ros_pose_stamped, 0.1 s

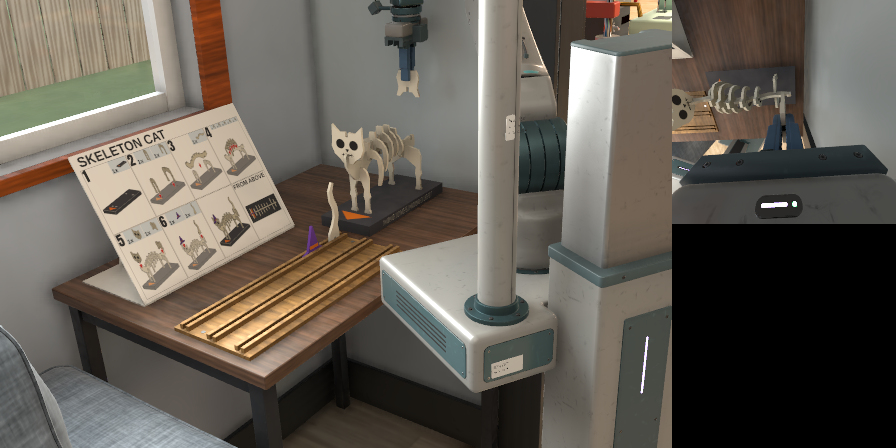R 677 -98 1044, 0 1 -100, 53 -85 -1, 6. Base. Camera -898 684 1430, 86 -32 -39, -37 -93 -7
pose: {position: {x: 0.6773, y: -0.0976, z: 1.0438}, orientation: {x: -0.961, y: -0.275, z: -0.003, w: 0.005}}
gripper: {position: 0.0056}
base: {forward: 0.0000, left: 0.0000, turn_left: 0.000}

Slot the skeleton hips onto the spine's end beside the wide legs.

pose: {position: {x: 0.6804, y: -0.1019, z: 0.9977}, orientation: {x: -0.965, y: -0.262, z: -0.007, w: 0.001}}
gripper: {position: 0.0000}
base: {forward: 0.0002, left: 0.0000, turn_left: 0.000}
